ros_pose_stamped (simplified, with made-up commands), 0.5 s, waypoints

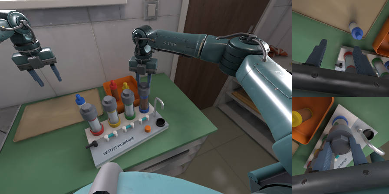R 561 -126 1013, 0 0 -100, -45 -89 0, 36. L 613 256 1064, 0 0 -100, 31 -95 0, 54. Base. Camera 110 -21 1361, 71 -18 -68, -25 -97 0
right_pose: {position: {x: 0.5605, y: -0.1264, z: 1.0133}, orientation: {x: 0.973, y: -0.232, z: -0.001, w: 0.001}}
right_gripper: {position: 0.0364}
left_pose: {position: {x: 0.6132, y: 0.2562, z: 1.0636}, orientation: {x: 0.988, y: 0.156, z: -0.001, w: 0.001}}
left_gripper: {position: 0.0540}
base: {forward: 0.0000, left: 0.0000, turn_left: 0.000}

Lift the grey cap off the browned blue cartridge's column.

right_pose: {position: {x: 0.5586, y: -0.1264, z: 1.0145}, orientation: {x: 0.964, y: 0.264, z: -0.002, w: -0.004}}
right_gripper: {position: 0.0266}
left_pose: {position: {x: 0.6127, y: 0.2561, z: 1.0643}, orientation: {x: 0.988, y: 0.156, z: -0.001, w: 0.001}}
base: {forward: -0.0001, left: -0.0001, turn_left: 0.000}
